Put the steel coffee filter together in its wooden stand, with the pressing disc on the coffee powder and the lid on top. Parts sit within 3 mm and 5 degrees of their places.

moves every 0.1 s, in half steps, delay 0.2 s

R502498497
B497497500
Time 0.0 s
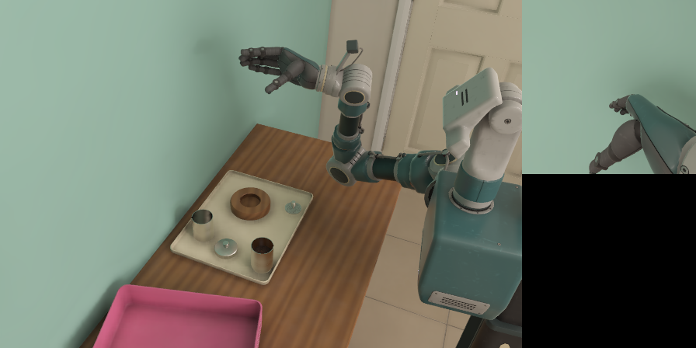C540 R500630494412504453454474585096t515488623i521606624m504606625r487607622l472604602e564715520

B491488500
B482476500
B474465500
B469457500
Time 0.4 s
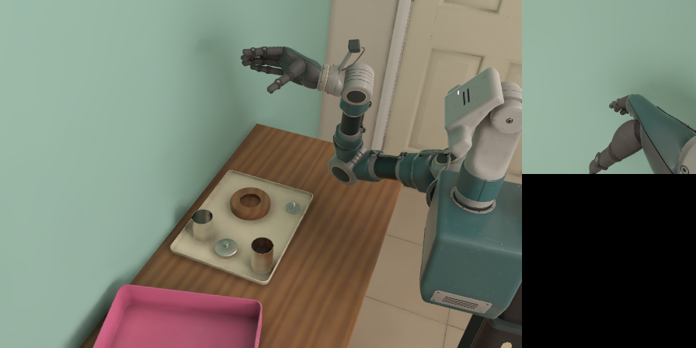C540 R504631496412504453454475585096t515488623i521606624m504606625r487607622l472604602e570714523

B467454500
B467455500
B469459500
B475466501
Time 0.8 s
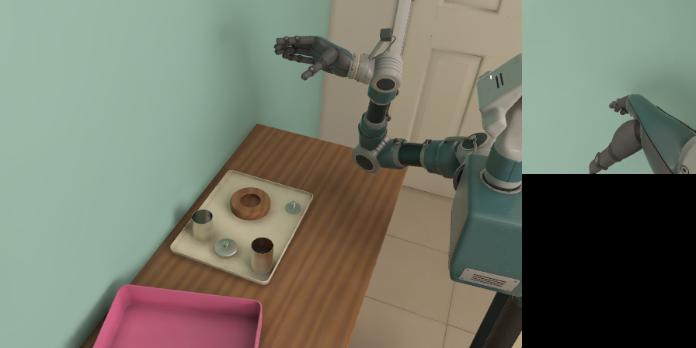C540 R525630512412503453454475585096t515488623i521606624m504606625r487607622l472604602e589714537

B483476500
B491488500
hold
hold
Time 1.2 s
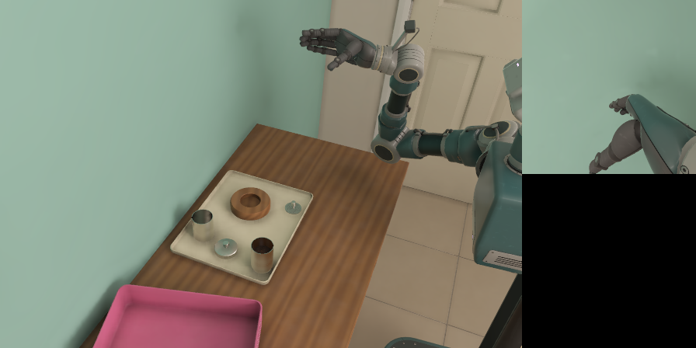C540 R536630520412503453454475585096t515488623i521606624m504606625r487607622l472604602e600714545

hold
hold
hold
hold
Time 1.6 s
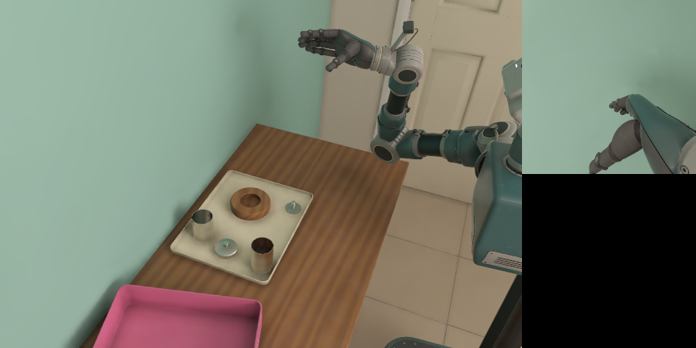C540 R535630519412504453454475585096t515488623i521606624m504606625r487607622l472604602e600714545

hold
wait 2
Ri501500500r500489501l500498501
Ri502500500m501500500r500458494l502476507
Ri502500500m502500500r502437467l506446496
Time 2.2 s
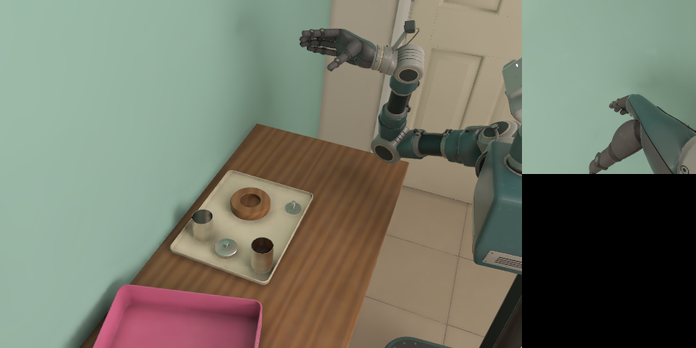C540 R536630519412504453454475585096t515488623i521606624m504606625r487606622l472604602e600714545

Rm502500500r503451448l507440468
Rl505464455
Rl501491466
Rr500500496l500501485
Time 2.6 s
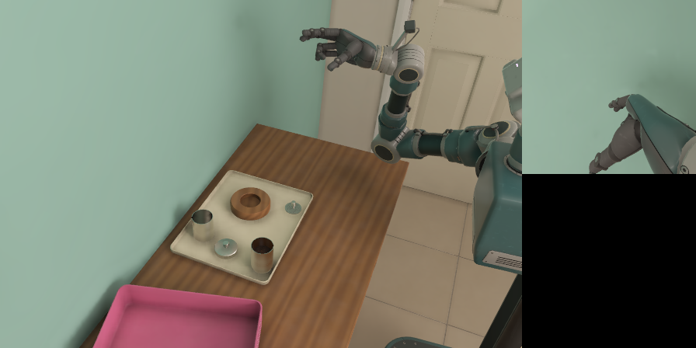C540 R536630519412504453454475585096t515488623i523605624m506606625r490540579l478540585e600714545

Ri500498501r500501495
R492512493502500497500t500506501i500491501m500494500l500500497
R475534488504498489500t500511501i500487501m500488500
R458556481507496483500t500508501i501495500m500488500
